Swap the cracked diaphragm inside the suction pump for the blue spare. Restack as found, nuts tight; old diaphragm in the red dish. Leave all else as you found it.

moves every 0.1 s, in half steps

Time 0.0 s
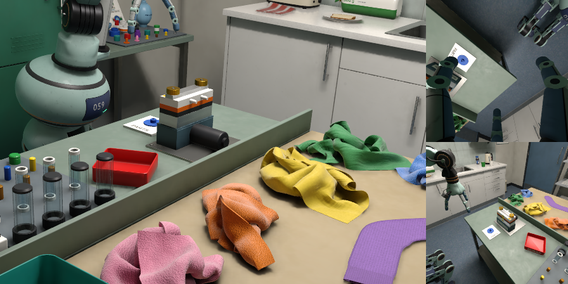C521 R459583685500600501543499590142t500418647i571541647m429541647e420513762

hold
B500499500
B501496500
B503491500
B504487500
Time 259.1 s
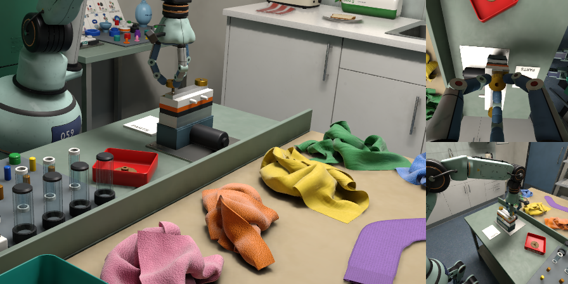C521 R482600607500600500452500588025t500481646i518511646m481511645e426527673

R500506500
R500510500
R500510500
R500510500
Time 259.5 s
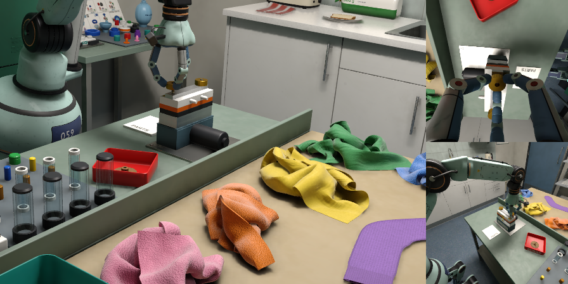C521 R482601608500600500452500588025t500481646i517511646m481511645e426527673

R500498500
R499496498
hold
hold
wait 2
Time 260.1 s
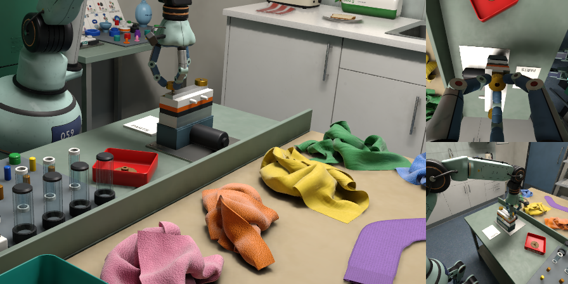C521 R482601607500600500453500588025t500480646i517511646m481511645e426527673

R500496500
R500494500
hold
hold
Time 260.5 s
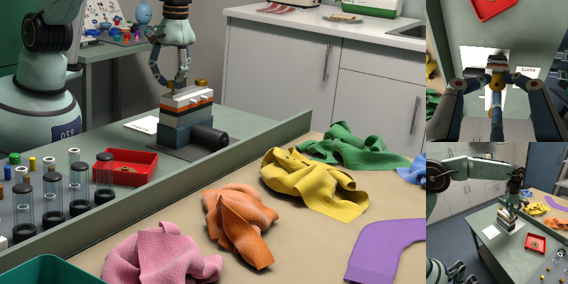C521 R482600607500600500453500588025t500480646i517511646m481511645e426527673

hold
Ri482488490m518491491
hold
R498502501
R498506501
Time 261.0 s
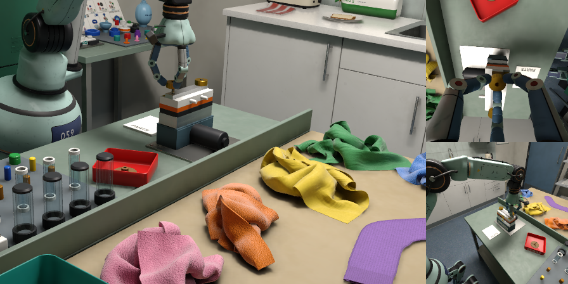C521 R482601608500600500453500588025t500480646i518510646m482512645e426527673

R500508500
R500510500
R499512498
R499498498
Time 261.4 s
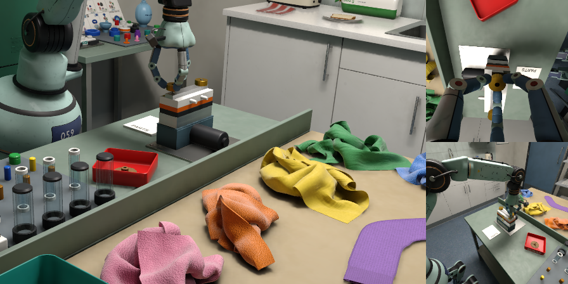C521 R482602608500600500453500588025t500480646i518510646m482512645e426527673

hold
Rm517489491
hold
hold
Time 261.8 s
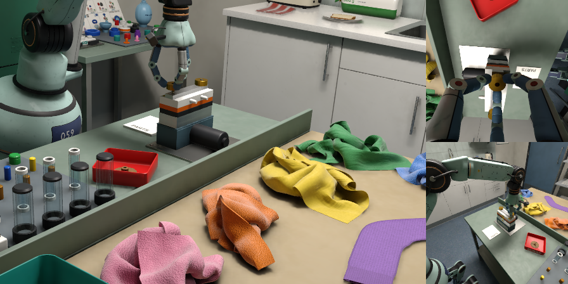C521 R482601608500600500453500588025t500480646i518510646m481511645e426527673

hold
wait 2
R500500500
R500504500
R500508500
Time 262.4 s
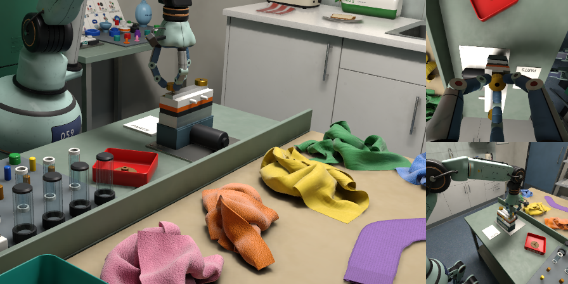C521 R482602608500600500453500588025t500480646i517510646m481511645e426527673

R500508500
R500508500
hold
hold
hold
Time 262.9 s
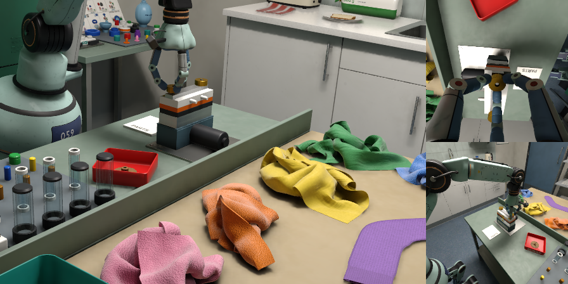C521 R483603608500600500453500588025t500480646i517510646m481511646e426527673

R499500498500546500500
R499500498499594498500
R499502498499610498500
R499500498502610499500
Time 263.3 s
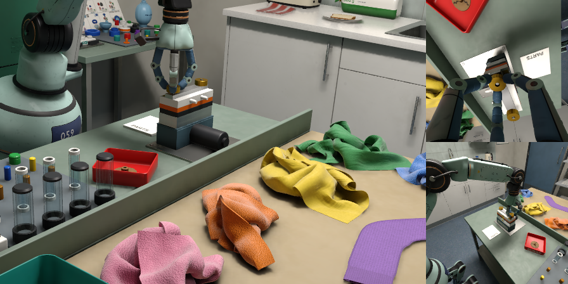C521 R482603608500600500506500600025t500481646i518510646m481512646e426527673

R499500498502610499500
R499500498499612498500
R500500500499612498500
R501502497500602500500t500510495i485491492m513491493
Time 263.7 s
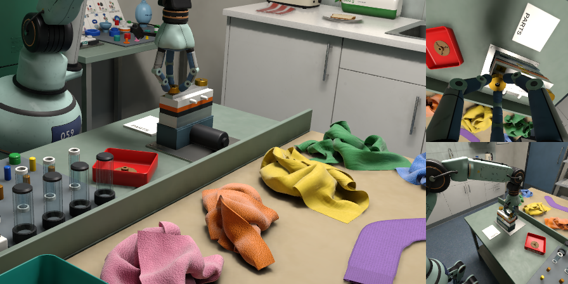C521 R482603608500600500578500563025t500481646i518510646m482512646e426527673

R501502497500564500500t500504499i495497498m504497498
R499500498499524498500t500499500i500501500m499501500
Rt500497500i502502500m496501500
R503502497t500495500i503503500m495502500
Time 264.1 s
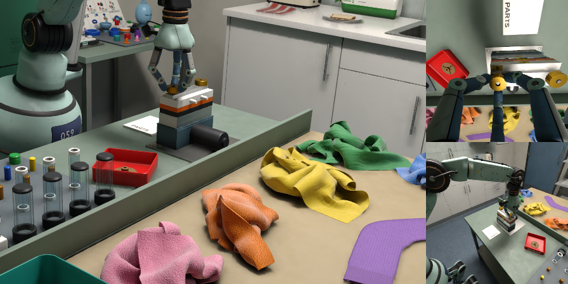C521 R482603608500600500593500538029t500479646i521511647m481514646e426527673

R512500487500498500500t500490500i506504500m491503501
R523496481t500492501i506504500m495502501
R531498491i504503500
R532500505t500499500
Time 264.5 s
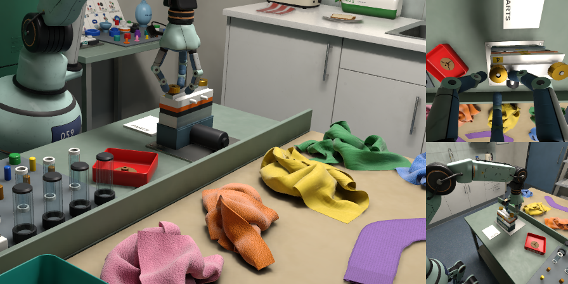C521 R487603605500600500592500538045t500470647i527516647m474516646e429531670

R513500517i499500500
R492500518
R486500525
R488500530t500505499
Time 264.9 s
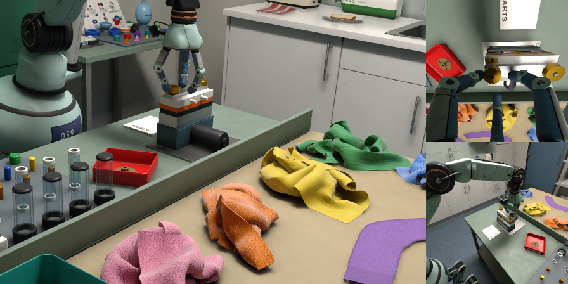C521 R487603607500600499592500539048t500466647i527516647m474516646e428529672

R497500531t500507499
R503502531t500508498
R512500525t500510498
R518500519t500510497
